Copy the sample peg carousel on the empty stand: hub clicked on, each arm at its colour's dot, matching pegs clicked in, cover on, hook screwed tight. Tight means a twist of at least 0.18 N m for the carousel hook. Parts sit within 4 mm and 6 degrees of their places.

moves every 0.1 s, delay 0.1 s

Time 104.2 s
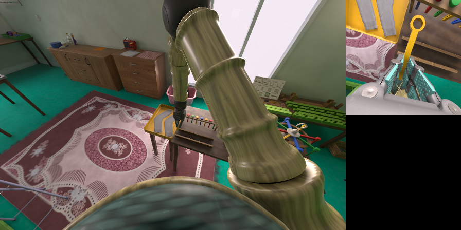C546 R513674393500600500596500471011e509508343 E492546

R557485489499466499500
R561496488499463499500
R560500488500463499500
R559501487500463499500
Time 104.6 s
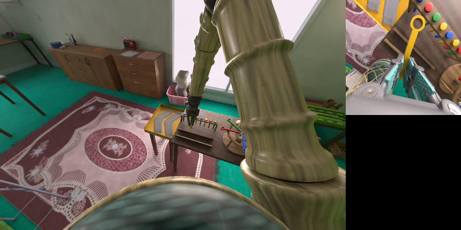C546 R536665389500600500598500518011e533497343 E492546

R560500487500462499500
R561501487500462499500
R562502487500463499500
R561501488500463499500
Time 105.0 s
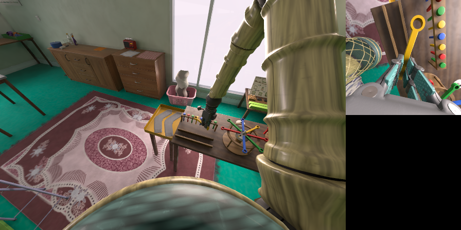C546 R562665383499600500572500569011e563495343 E492546

R560500487500463499500
R559500486500463498500
R559500487500463498500
R560500487500463499500
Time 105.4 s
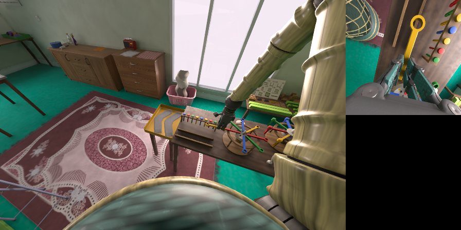C546 R588666377499600500524500597011e591495336 E492546

R559502488500464499500e563507466
R552511489500468499500e552513474
R541520492500474499500
R524523496500485499500
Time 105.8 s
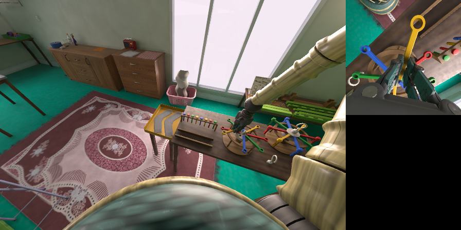C546 R613667372499600500471500596011e619500324 E492546

R508521499500495499500
R499513500
R498506500
R499502499
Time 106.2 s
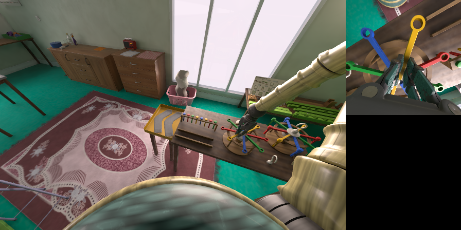C546 R619676371499600500458500591011e625507325 E492546

R499502499
R499502501
hold
hold
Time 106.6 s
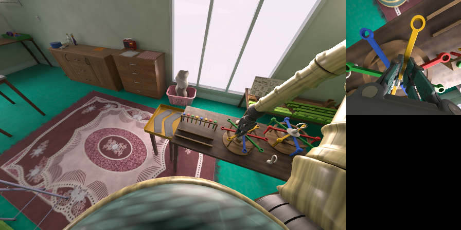C546 R619676371500600500458500591011e625508326 E492546

hold
R501503500
R502506501
R502508502
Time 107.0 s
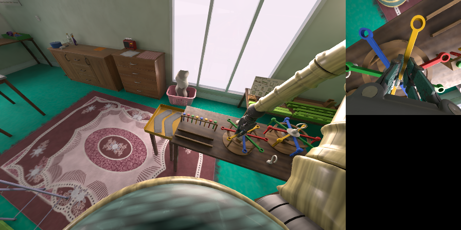C546 R619677371500600500458500591011e625508327 E492546

R501509501
R499511500
R498514500
R499513501
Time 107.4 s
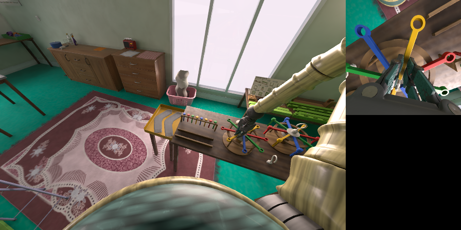C546 R620680371500600500458500591011e625511329 E492546

R499510501
hold
R499504500
R499504500501499499500
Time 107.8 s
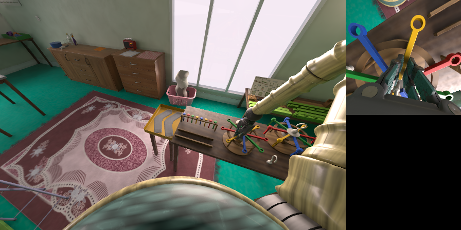C546 R620684372499600499458500591011e625514331 E492546

hold
hold
R499504500501500499513
hold
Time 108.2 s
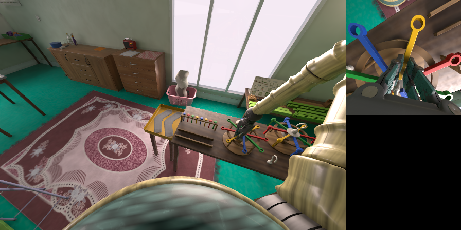C546 R620684371499600500458500591011e625514331 E492546

hold
hold
R501501499
R501494499
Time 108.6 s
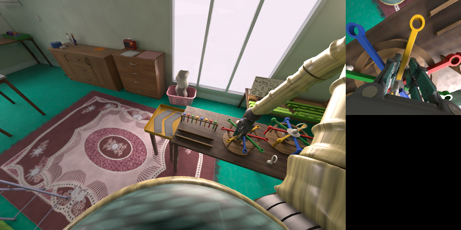C546 R620684372501600500458500591024e623513332 E492546

R500483500
R497469503500502500500
R492463508500505500514
R480474525500514501500
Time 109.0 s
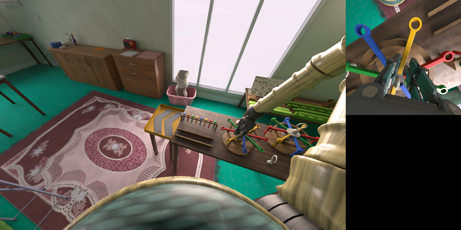C546 R620677372500600500459500591025e624508327 E492546

R469490543500523501500
R465501552499527500500
R464502553500528500500
R463500550500527501500
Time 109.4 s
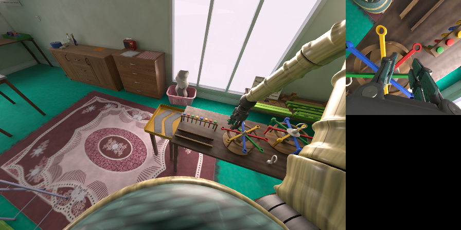C546 R609670388500600500488500599039e613505333 E492546

R464502548501526501500
R469516542501522501500
R476531532500517500500
R488533518501510500500
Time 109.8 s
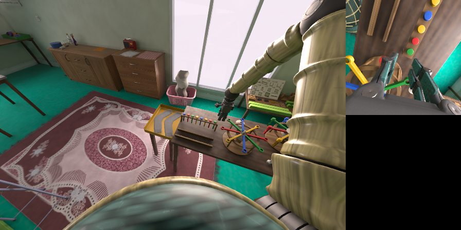C546 R594672409500600500526500597039e597512347 E492546

R497524506
R501513499
R501506498
R500503499
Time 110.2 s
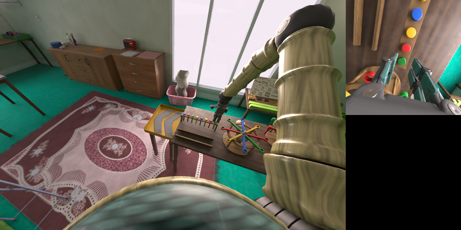C546 R591683413500600500534500594039e592521354 E492546

hold
hold
R501500499
hold
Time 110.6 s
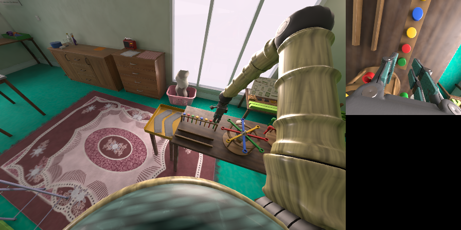C546 R591683413500600500534500594039e593522353 E492546

hold
hold
R499501500
hold
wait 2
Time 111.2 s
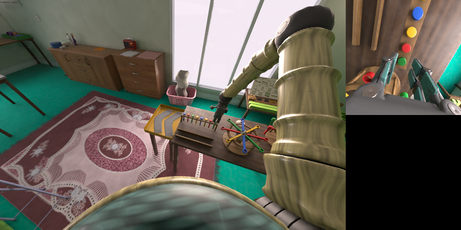C546 R591683413500600500534500594039e593522354 E492546

R499505499
R498509498
R499512497
R499512498
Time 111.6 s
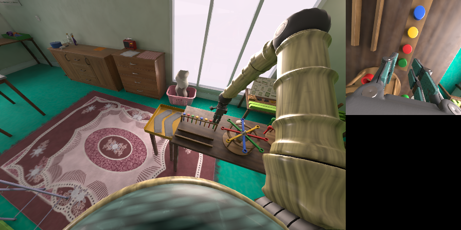C546 R591685413500600500534500594039e592523354 E492546

R499511499
R499509499500500500462
hold
R500502500
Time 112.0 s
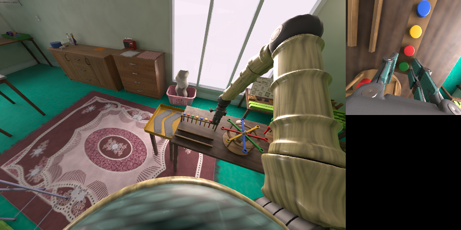C546 R591690412500600500534500594031e592526356 E492546

hold
R500500500
R500494500
R499484500
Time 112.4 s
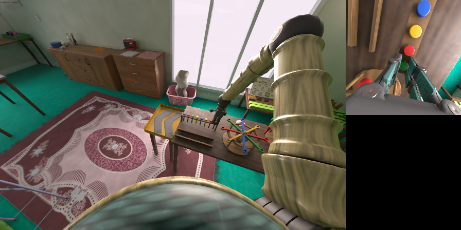C546 R591689412500600500534500594020e592526356 E492546

R499467499
R500453499
R500445499
R501443499499501500500
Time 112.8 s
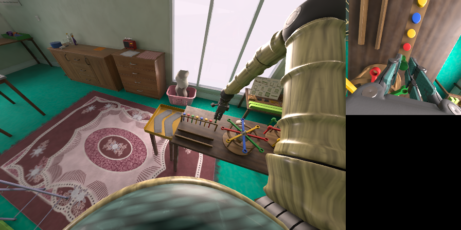C546 R591673412500600501534499594020e593516350 E492546

R509445500499508500500
R519450500499517500500
R535466500499530500500
R549484500499541500500
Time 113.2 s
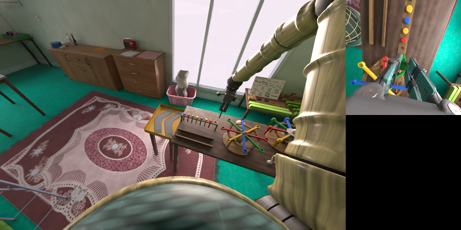C546 R597650412500600501551500586020e595500339 E492546

R551501500500542501500
R543511501500536500500
R525516500500522499500
R508516500500508499500
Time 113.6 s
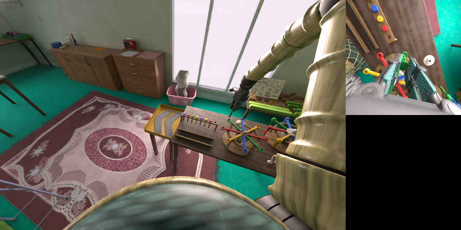C546 R616651412499600500589501545020e596500338 E492546

R501512499500502499500
R500506500
R500503500
R500503499
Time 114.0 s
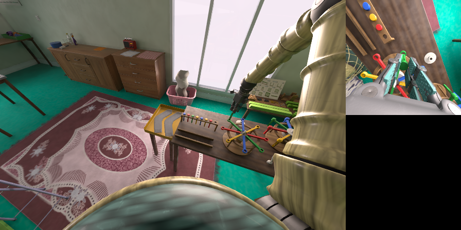C546 R618655412500600500591500542020e597504341 E492546

hold
R498501500
hold
hold
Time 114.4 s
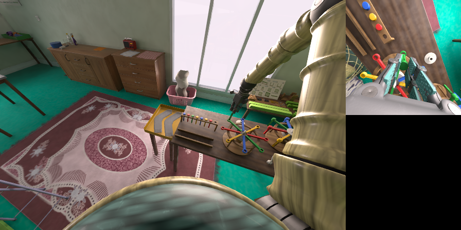C546 R618656412500600500591500542020e597504341 E492546

R499502499501500500500
R498504499
R498506499
R499509500
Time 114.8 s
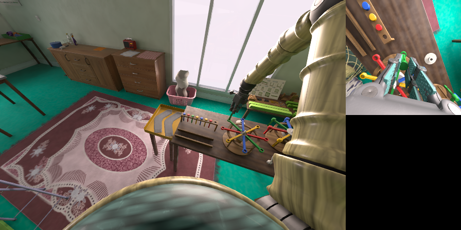C546 R617657412500600500591500542020e597504341 E492546

R500513500
R500517500
R499524500
R499529500
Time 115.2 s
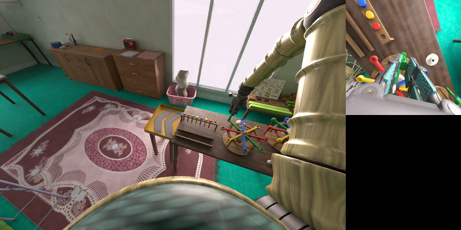C546 R617663412500600500591500542020e597508344 E492546

R499529500
R500527499
R500522499
R500516499
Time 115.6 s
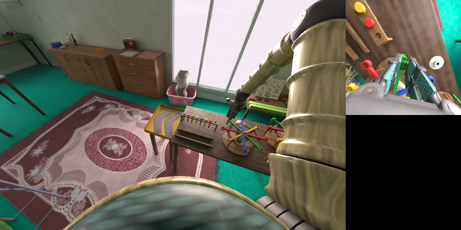C546 R617674412500600500591500542020e598516348 E492546

R499511498
R500508498
R500508497
R501510497
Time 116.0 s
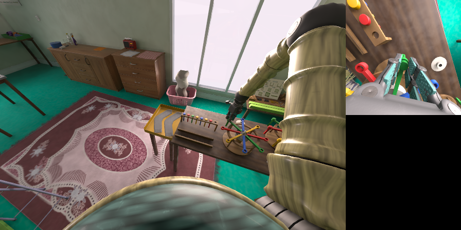C546 R618680411500600500591500542020e599520350 E492546

R501511498
R502513497500500500500
R502513496
R502511496
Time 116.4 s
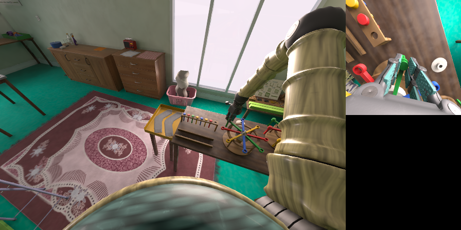C546 R618681412500600502591499542020e600522351 E492546

R502507497
R501501498
R501496499
R500492500
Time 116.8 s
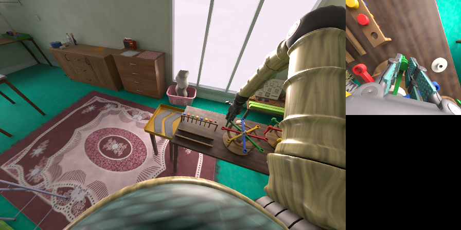C546 R618681412500600501591500542020e600521350 E492546

R499493500
R498497500
hold
hold
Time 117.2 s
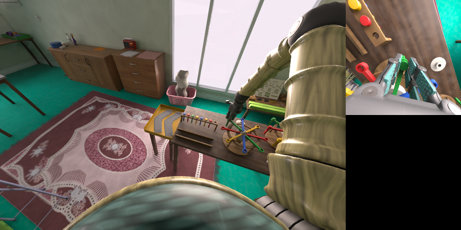C546 R617679412500600501591500542020e600520350 E492546

hold
R499504500
R499506500500500500514
R499505500
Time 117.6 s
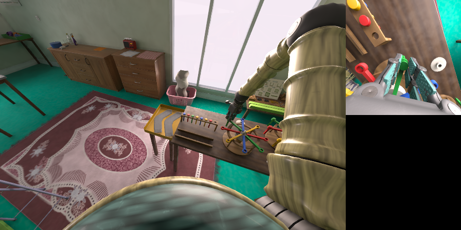C546 R617679412500600501591500542020e599520350 E492546

hold
hold
hold
R499494499
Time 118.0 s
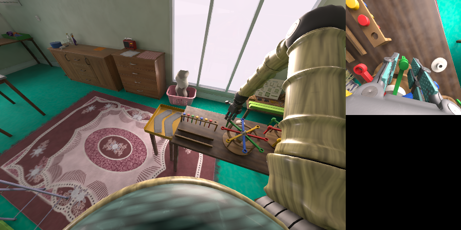C546 R617680412500600501591500542034e599521351 E492546

R498488499500498500504
R489484500500492500500
R476485502499485500500
R461490504499476499500e481487500
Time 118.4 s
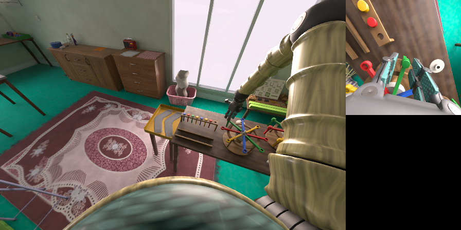C546 R614675412500600501587500549038e599517349 E492546

R450498505500470499500e479492504
R447502505500467500500e481495504
R449504505500468500500e484499505
R458514504500473500500
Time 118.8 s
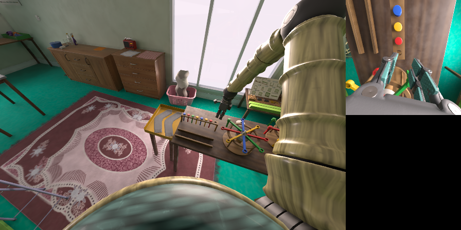C546 R594674414500600500557500583038e591514350 E492546

R469524503500480500500
R482524502500489500500
R493518501
R498510500
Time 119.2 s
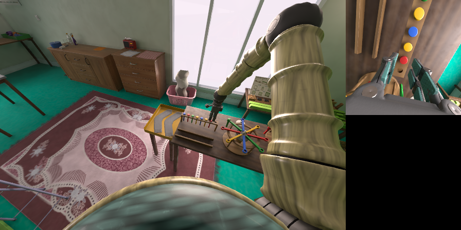C546 R582682415501600500534500594038e586520355 E492546

R499506499
hold
hold
hold
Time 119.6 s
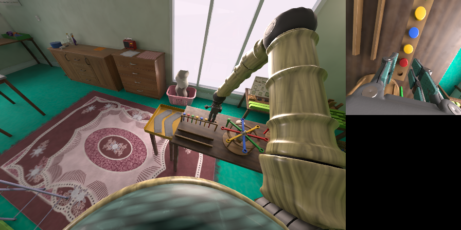C546 R582684416500600500534500594038e585523357 E492546

hold
R501500499
hold
R501500499
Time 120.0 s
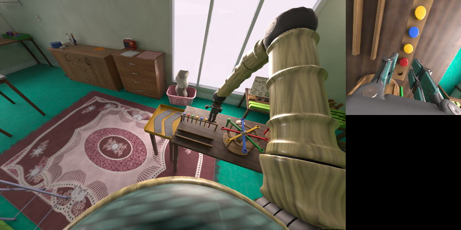C546 R582684415500600500534500594038e586522356 E492546

hold
hold
hold
R500507500
R500513500
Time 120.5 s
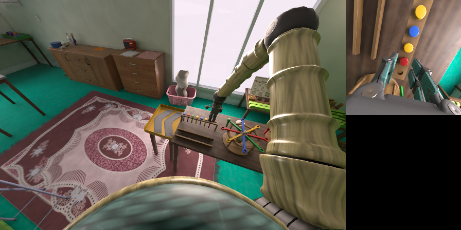C546 R582684415500600500534500594038e586522356 E492546

R499515500
R499512501500499500462
R499507500
R499503499500500500500
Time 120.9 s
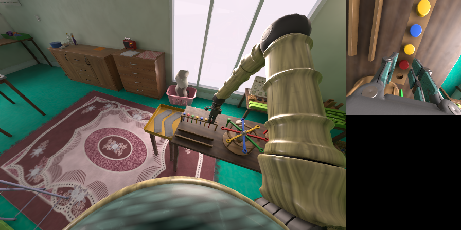C546 R582689415500600500534500594035e586526358 E492546

R499501499
R500500500
R500493500
R500483499
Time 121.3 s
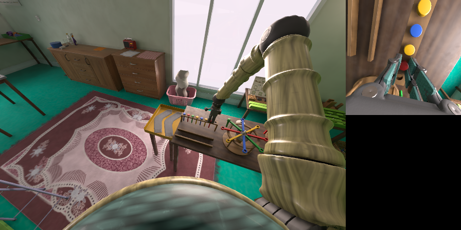C546 R582690415500600500534500594020e586527358 E492546

R500466499
R500451500
R499443499
R501442498499502500500
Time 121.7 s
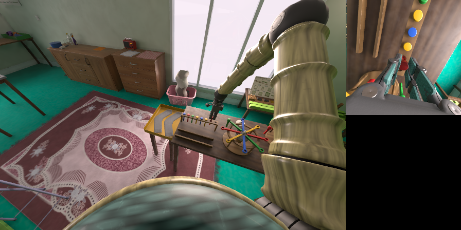C546 R582676415500600501534499594020e587516353 E492546

R510446493499511500500
R522453488500522500500
R534468480500535501500
R544484474499545501500
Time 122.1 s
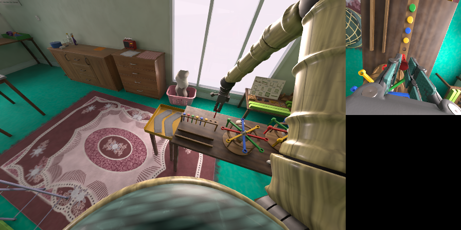C546 R587653413500600501549499587020e588499340 E492546

R548496472499549500500
R548500473499550500500
R547501473500550500500
R548501471500549500500
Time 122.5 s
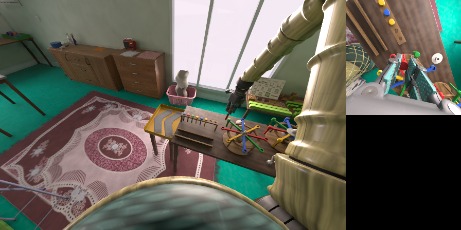C546 R607648401499600500594501534020e589492334 E492546

R548501471500549500500
R549501472500550500500
R548501472499550500500e497500501
R547501471499549500500e497502503
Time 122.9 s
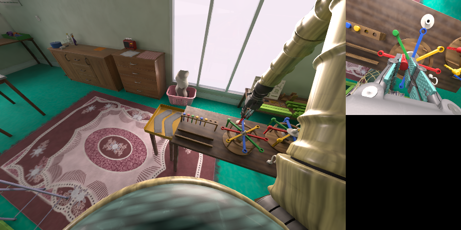C546 R628648389499600501591501460020e591491333 E492546

R546500472500549500500e499504504
R547501471500549500500e502506505
R547501472500549500500
R546502473500548500500
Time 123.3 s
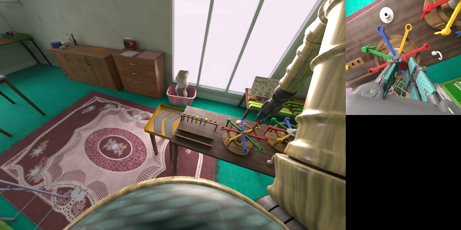C546 R649648377499600500539501408020e592493335 E492546

R543506475499544500500
R536512478499538500500
R521516487500523499500
R508517495500509499500
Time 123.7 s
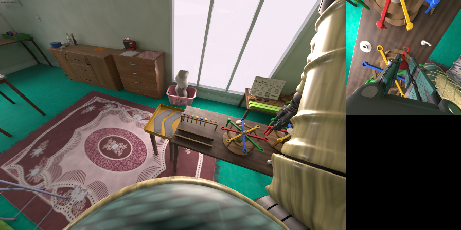C546 R667651366499600500473499404020e596500339 E492546

R501512498
R499506499
R498503500
R499502500
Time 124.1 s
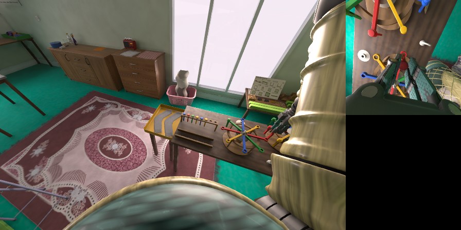C546 R670656364500600500465500406020e598504340 E492546

hold
R499501500
hold
hold
hold
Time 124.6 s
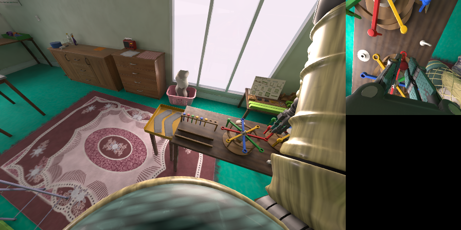C546 R669656365500600500466500406020e598505341 E492546

R499500500
R498500500
hold
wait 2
R499501500500499500500
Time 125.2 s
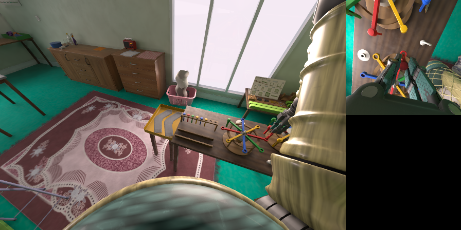C546 R669656365500600500466500406020e598504341 E492546

R498502499
R498505499500499500500
R499508499
R500512500
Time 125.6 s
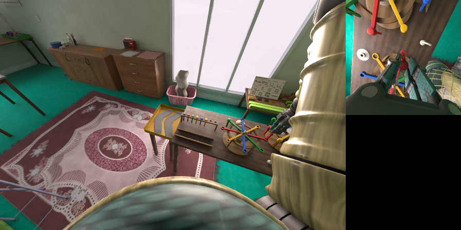C546 R669657365500600500467500406020e599505341 E492546

R499518500
R499525500
R499528500
R500528499
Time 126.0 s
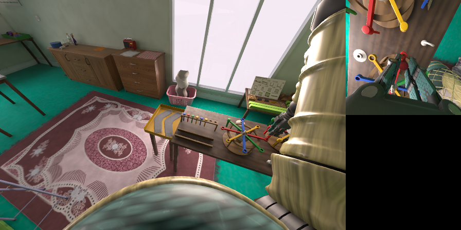C546 R669665365500600499467499406020e602509343 E492546

R499526500
R499521500
R498516500
R497511500
